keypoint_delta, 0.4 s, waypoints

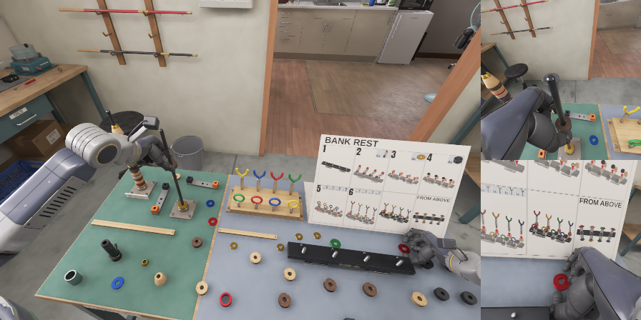R 503 662 320, -42 88 22, 46 0 89, 24, tips 17 20 106, 17 74 107, 6 44 74, -10 40 66, -21 39 60. L -203 432 466, 45 88 14, 29 0 -96, 16, tips 15 -25 125, 15 -66 125, 6 -45 62, -10 -43 56, -22 -42 51. Base. Head 8 42. Camera 660, 0 67 74, 100 0 0

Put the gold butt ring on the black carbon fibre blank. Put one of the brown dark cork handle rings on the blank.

R500500500503501504499501496t500500500i500500500m500500500r500500500l501500500 L499624500496501514505501486t501487497i502512497r500500500l501501501 B500500500
